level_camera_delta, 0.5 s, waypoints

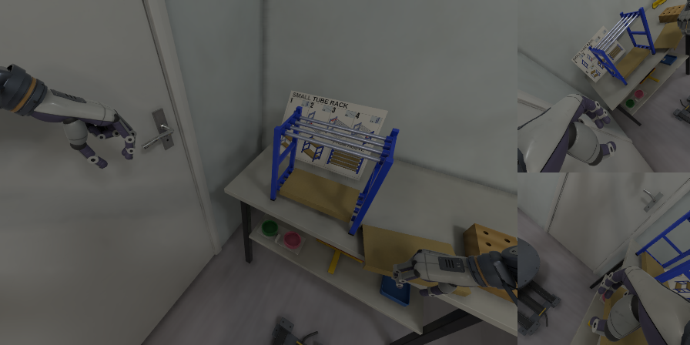R 389 568 208, -8 100 4, -90 -9 43, 40, tips 15 19 124, 24 74 125, 6 74 125, -10 40 66, -22 39 60. L -288 253 335, 0 100 0, -71 0 -71, 30, tips 15 -24 125, 24 -69 125, 6 -69 125, -10 -40 66, -21 -40 59. Base. Camera 632, 0 66 75, 100 0 0

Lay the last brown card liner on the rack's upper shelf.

R501512501536539547501t500500500i500500500m500500500r500500500l500500500 L500500500t500501500i500500500m500500500r500500500l500500500 B500500500
